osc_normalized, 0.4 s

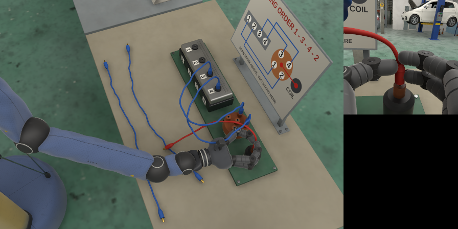R -26 -1189 155, 30 -95 0, -95 -30 -1, 3, tips 0 -15 158, 15 5 160, -15 15 159. Base. Camera -581 -920 1251, 52 2 -85, 3 -100 -1

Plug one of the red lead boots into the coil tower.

[0.000, 0.005, -0.058, 0.000, 0.000, 0.000, 1.00, 0.000, 0.008, -0.001, 0.000, 0.000, 0.000, 0.000, 0.000, 0.000, 0.000, 0.000, 0.000]
